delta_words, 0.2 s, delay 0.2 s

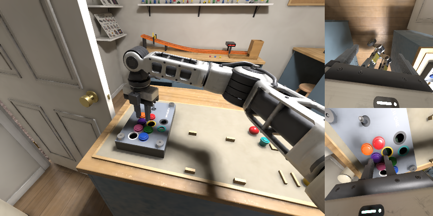R -72 325 394, 0 100 0, 90 0 -44, 30. L -409 223 -10, 0 100 0, 42 0 91, 110. Base. Camera 417, 0 59 81, 100 0 0

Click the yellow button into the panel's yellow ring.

R right 91 up 5 near 33 ccw 8 L right 0 B500500500
